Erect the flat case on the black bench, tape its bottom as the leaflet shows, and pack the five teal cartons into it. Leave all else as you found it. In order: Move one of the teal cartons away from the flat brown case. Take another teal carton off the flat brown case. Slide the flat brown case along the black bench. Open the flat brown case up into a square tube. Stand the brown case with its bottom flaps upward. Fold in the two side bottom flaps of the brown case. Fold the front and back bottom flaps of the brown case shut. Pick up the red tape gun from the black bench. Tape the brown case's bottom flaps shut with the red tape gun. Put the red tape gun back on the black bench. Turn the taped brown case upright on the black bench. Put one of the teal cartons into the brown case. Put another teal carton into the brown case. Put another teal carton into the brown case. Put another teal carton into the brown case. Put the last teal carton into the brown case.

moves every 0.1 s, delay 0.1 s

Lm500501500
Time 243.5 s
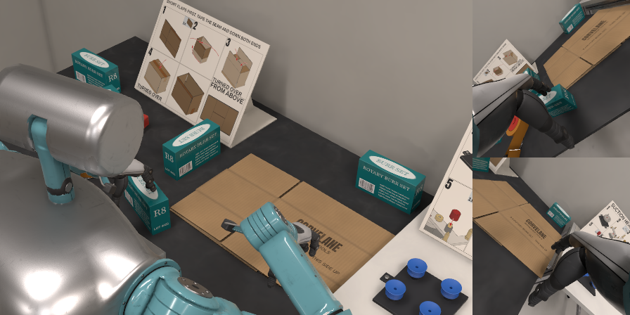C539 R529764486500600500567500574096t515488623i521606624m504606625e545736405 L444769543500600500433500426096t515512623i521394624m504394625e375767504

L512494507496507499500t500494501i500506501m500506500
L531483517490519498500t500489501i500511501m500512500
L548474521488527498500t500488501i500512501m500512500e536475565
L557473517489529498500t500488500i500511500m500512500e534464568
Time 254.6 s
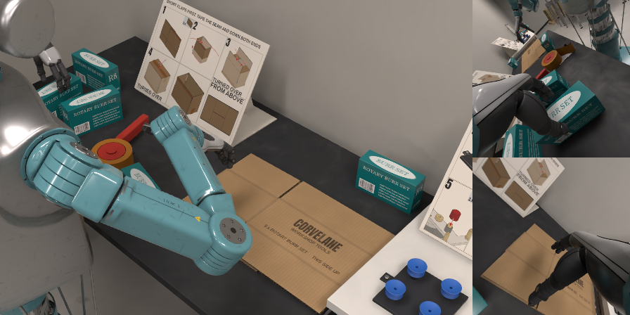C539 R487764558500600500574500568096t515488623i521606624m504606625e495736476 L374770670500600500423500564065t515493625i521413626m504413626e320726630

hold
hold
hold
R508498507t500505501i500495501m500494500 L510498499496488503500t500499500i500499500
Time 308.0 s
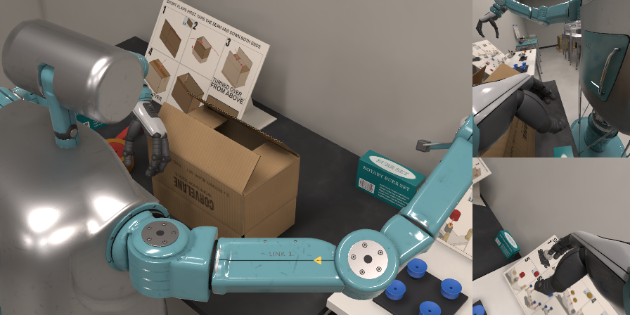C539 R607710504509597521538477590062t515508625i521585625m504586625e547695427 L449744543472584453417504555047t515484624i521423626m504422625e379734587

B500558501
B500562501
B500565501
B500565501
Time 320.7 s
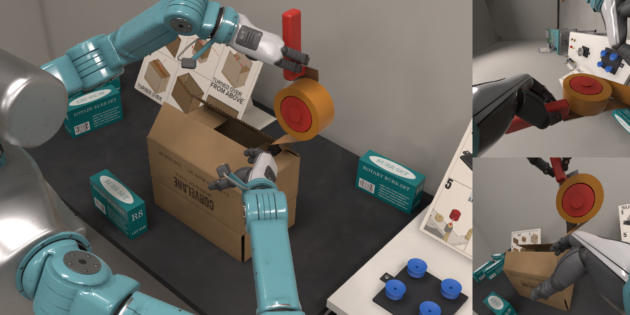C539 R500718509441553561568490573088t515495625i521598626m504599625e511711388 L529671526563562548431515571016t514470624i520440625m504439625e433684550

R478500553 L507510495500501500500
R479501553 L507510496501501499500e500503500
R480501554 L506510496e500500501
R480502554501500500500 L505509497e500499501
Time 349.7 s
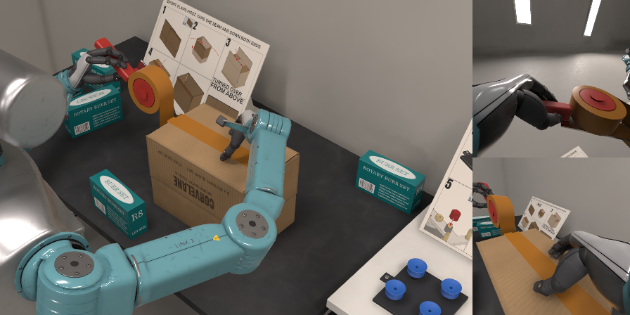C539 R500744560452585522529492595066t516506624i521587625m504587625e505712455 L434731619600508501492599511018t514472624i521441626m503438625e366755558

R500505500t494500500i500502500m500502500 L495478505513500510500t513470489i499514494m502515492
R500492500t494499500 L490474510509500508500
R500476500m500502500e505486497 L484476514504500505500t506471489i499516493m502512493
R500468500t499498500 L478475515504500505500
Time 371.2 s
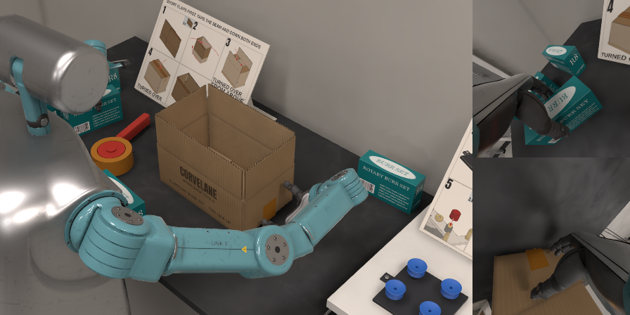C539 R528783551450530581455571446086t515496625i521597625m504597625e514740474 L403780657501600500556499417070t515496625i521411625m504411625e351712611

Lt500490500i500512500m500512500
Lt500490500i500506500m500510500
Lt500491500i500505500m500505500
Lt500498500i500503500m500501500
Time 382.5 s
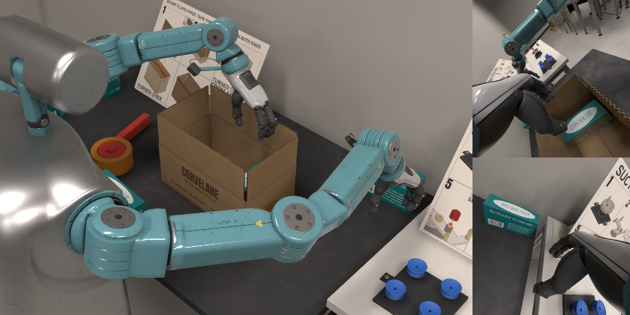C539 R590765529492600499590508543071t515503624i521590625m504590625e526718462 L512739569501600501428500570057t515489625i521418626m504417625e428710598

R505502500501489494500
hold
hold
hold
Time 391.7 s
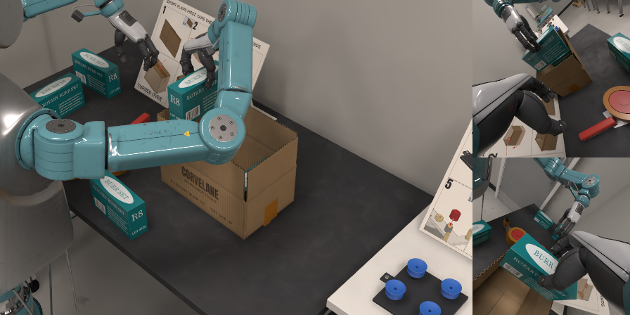C539 R483728600499600499429500571044t514518624i521577626m505578625e494711524 L439739640501600502410500544057t515489625i521418626m504417625e351709642

R500546500
R500547500
R500546499
R500546499t503524495m499493499e498516491
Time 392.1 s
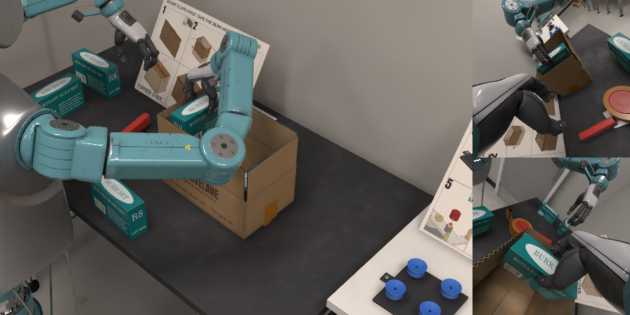C539 R483748600498600499429500571044t514518624i521577626m505578625e494720519 L439739640501600502410500544057t515489625i521418626m504417625e351709642

R500546500e497515493
R500545500e496516495
R500540500e495515497
R499533500e496512499
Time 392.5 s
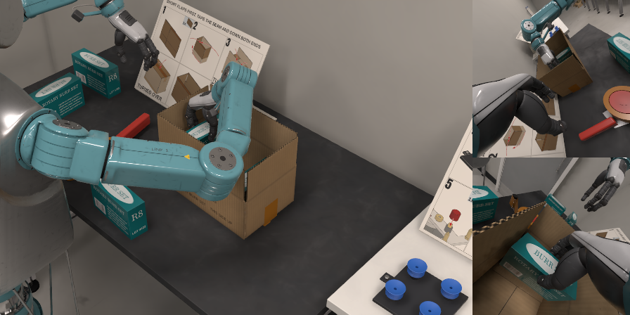C539 R483768599498600499429500571044t515518625i521577626m504577625e492727516 L439739640501600502410500544057t515489625i521418626m504417625e351709642

R499523500
R500516500t502517497i500489498m501495499
R501508500t501506499i500496499m500498499
Rt500499500i500501500m500501500
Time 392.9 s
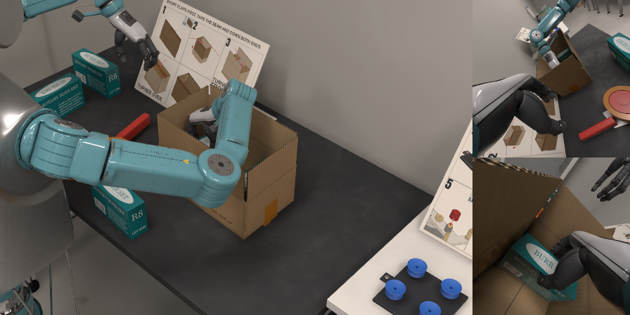C539 R483778600498600499429500571044t515518625i521577626m504578625e491731516 L439740640501600502410500544057t515489625i521418626m504417625e351709642

R501500499i500501500
Rt500498500i500501500m500502500
R501500499t500498500i500502500m500502500
Rt500493500i500505500m500505500
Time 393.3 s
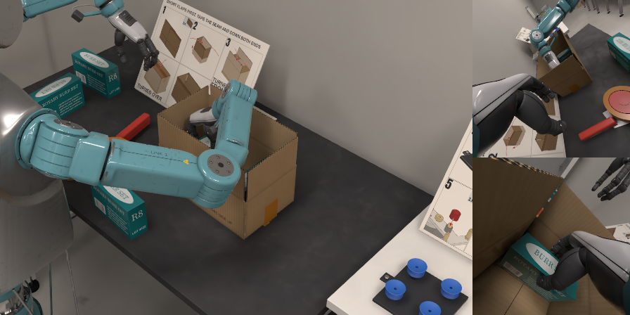C539 R483778599498600499429500571049t515516625i521580625m504580625e491731516 L439739640501600502410500544057t515489625i521418626m504417625e351709642

Rt500495500i500505500
Ri500503500
Ri500499500m500499500
R500488500
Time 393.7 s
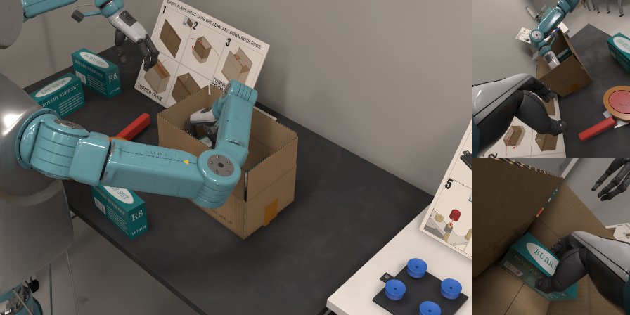C539 R483778599498600499429500571058t515511625i521584626m504584625e491731516 L439739640501600502410500544057t515489625i521418626m504417625e351709642

R500466500
R500449499t500501500
R499444499
R499444500
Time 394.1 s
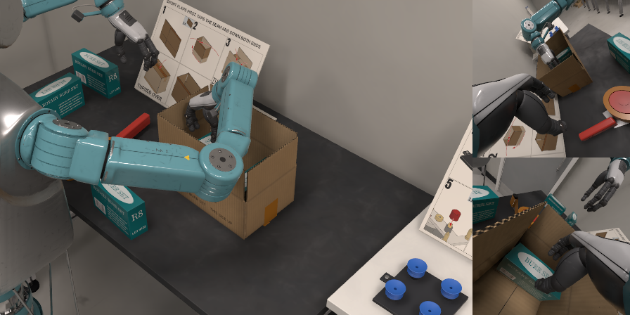C539 R483763599499600499429500571057t515511625i521583626m504583625e492727516 L439739640501600502410500544057t515489625i521418626m504417625e351709642

R500444500
R497450498500494500500t500494500i500506500m500506500e503478510
R493462493502484499500t500492500i500508500m500508500
R487476487504475499500
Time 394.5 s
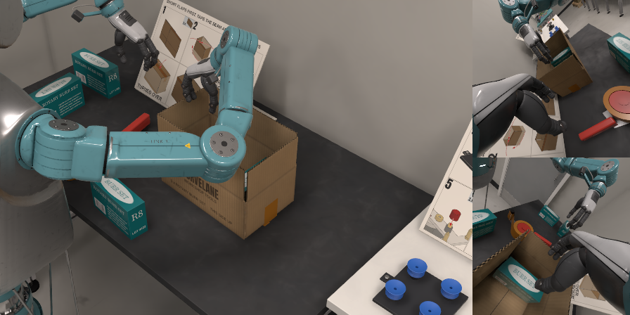C539 R482739598500600500423499563065t515507625i521588626m504587626e494717520 L439739640501600502410500544057t515489625i521418626m504417625e351709642

R479487480504470499500
R471496473503468498500
R464504468502468498500
R458511464502468499500
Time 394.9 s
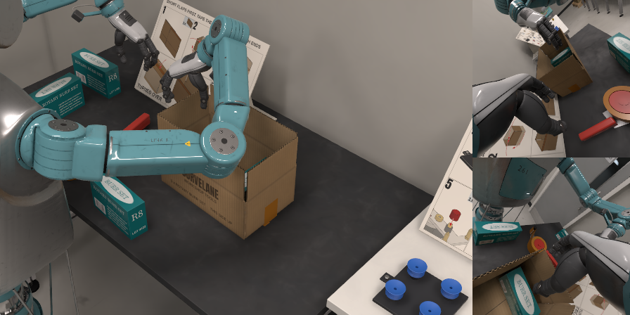C539 R472736589501600505404499529072t515503625i521590626m504590625e494717520 L439739640501600502410500544057t515489625i521418626m504417625e351709642

R454517461501469499500e500510489
R452523461500470499500e499511491
R453528462498472500500
R454532464497473500500
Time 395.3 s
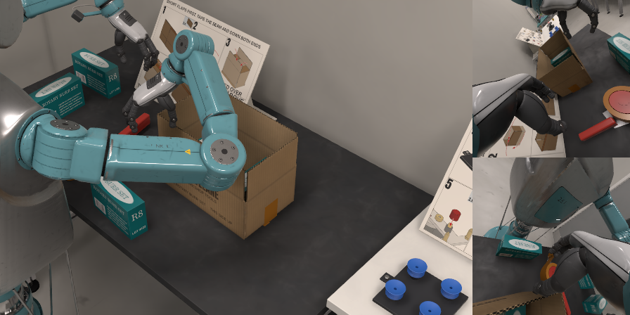C539 R453743574501600507401502485072t515503625i521590626m504590625e494721516 L439739640501600502410500544057t515489625i521418626m504417625e351709642

R455537467497474499500
R461544473497473499500
R470551481495471499500e486527519
R481543489495477500500e489518518
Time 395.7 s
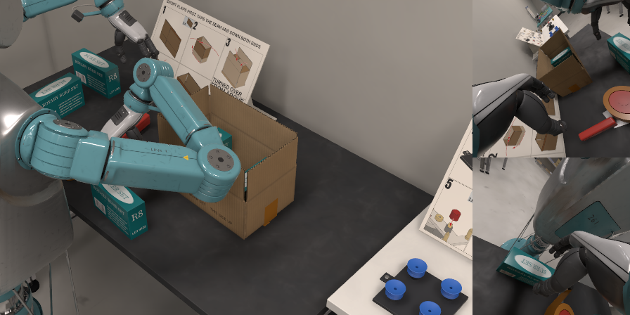C539 R436760561500600503415502448072t515503625i521590626m504590625e491730519 L439739640501600502410500544057t515489625i521418626m504417625e351709642

R491522496498488500500e495507509
R498505499500497500500
hold
hold
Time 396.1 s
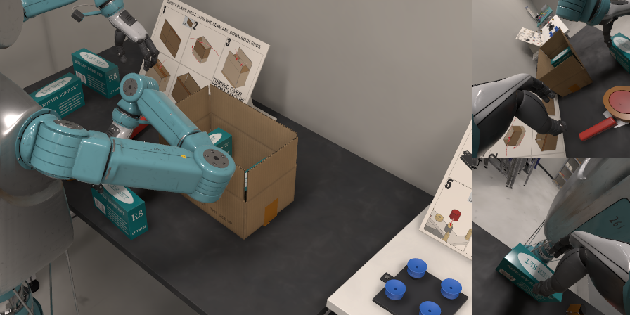C539 R432769559500600500424500434072t515503625i521590626m504590625e488735523 L439739640501600502410500544057t515489625i521418626m504417625e351709642

R501513501
R501525502
R501527501
R500521501
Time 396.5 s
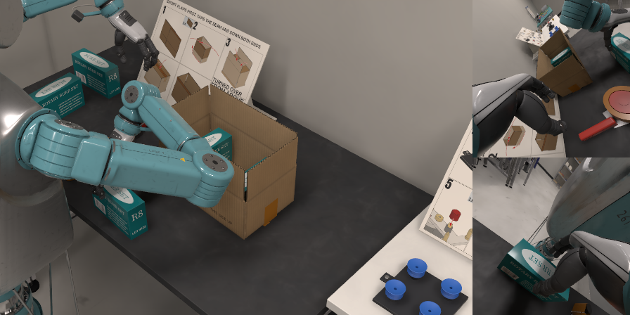C539 R432777560500600500424500435072t515503625i521590626m504590625e487738522 L439739640501600502410500544057t515489625i521418626m504417625e351709642

R500512500
hold
hold
Rt500502500i500498500m500497500
Rt500508500i500492500m500492500
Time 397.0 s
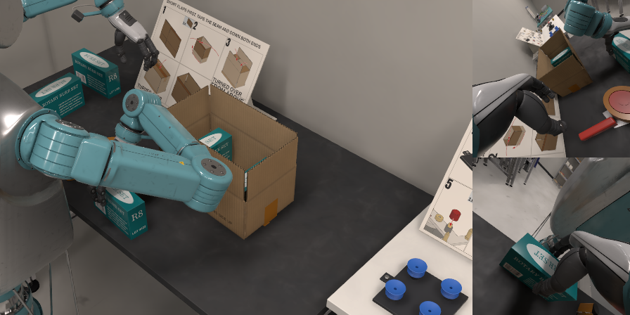C539 R432780560500600500424500435071t515504625i521590626m504590625e486739521 L439739640501600502410500544057t515489625i521418626m504417625e351709642

Rt500511500i500489500m500488500
Rt500511500i500489500m500488500
Rt500510500i500489500m500489500
Rt500508500i500495500m500498500
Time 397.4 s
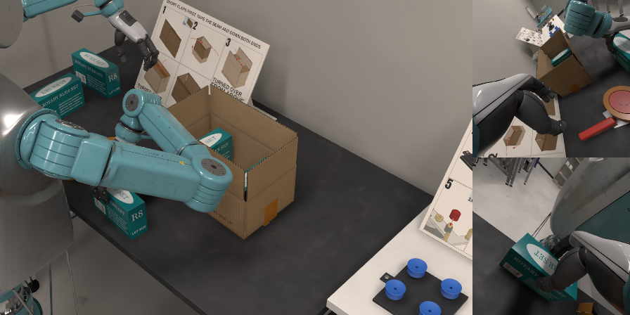C539 R432780560500600500424500435049t515514625i521579626m504578626e486739521 L439739640501600502410500544057t515489625i521418626m504417625e351709642

Rt500499500i500499500
Rt500509499i500494499m500496499
Rt501519496i500487497m501492497
Rt502527494i499482496m501489497
hold
Rt502528493i499481496m500488497
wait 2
R501480500500502501500
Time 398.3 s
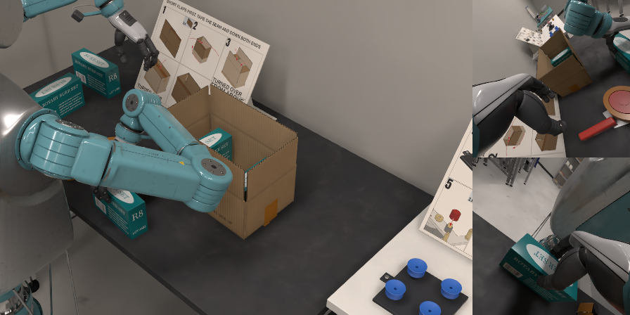C539 R432780560500600500424500435043t515517625i521575625m504576625e486739521 L439739640501600502410500544057t515489625i521418626m504417625e351709642

R502459501500504501500t502526494i500483497m500489498
R504445502500509500500t501524495i500484497m500490498
R507440502500515500500t501523495i500485497m500491498
R512439503500519500500t501521496i500486497
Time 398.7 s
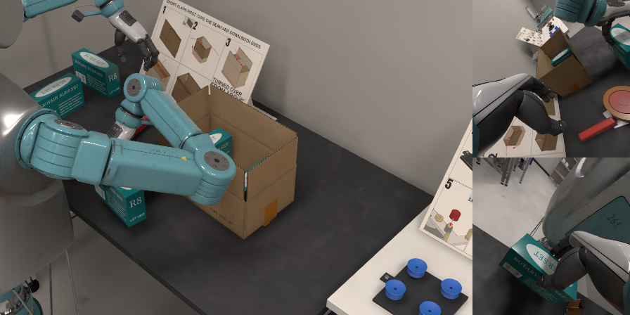C539 R433766560500600500420500440043t516517625i521575626m504575626e489734522 L439739640501600502410500544057t515489625i521418626m504417625e351709642

R517441504500520500500t501519496i500487497m501492498e512468491
R523444505499520500500t501518497i499488498e511467488
R528446506499521500500t501517497i499489498m500493498
R534450507500523500500t501518497
